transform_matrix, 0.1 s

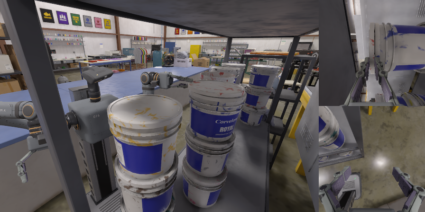R 385 -333 1134, 43 -16 -89, -11 -99 12, 106. L 567 217 1402, 98 17 4, 4 0 -100, 12. Camera 922 -334 1557, -64 66 -39, 72 70 1
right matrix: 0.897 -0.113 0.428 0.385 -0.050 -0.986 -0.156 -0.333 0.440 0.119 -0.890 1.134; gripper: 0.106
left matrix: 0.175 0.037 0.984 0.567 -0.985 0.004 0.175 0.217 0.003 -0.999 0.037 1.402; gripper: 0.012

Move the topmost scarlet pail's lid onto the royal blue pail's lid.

right matrix: 0.897 -0.113 0.428 0.385 -0.049 -0.986 -0.157 -0.333 0.440 0.120 -0.890 1.134
left matrix: 0.175 0.029 0.984 0.570 -0.985 0.010 0.174 0.220 -0.005 -1.000 0.030 1.399; gripper: 0.027
